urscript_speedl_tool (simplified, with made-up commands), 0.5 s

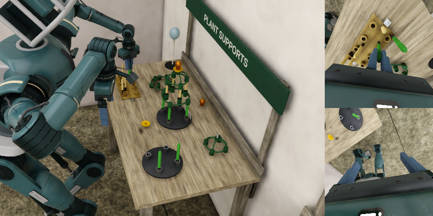R -142 680 829, 0 100 0, -1 0 -100, 110. L -139 1003 1585, 0 100 1, 72 0 70, 11. Base. Camera 1740, 2 63 78, 100 -4 0

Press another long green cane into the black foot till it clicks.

right: speedl(in_tool([0.000, 0.000, 0.000, 0.00, 0.00, 0.00]), a=5)
right: rq_move(0)
left: speedl(in_tool([-0.054, -0.033, -0.123, 0.00, 0.00, 0.00]), a=5)
left: rq_move(255)
set_base([0.000, 0.000, 0.000])
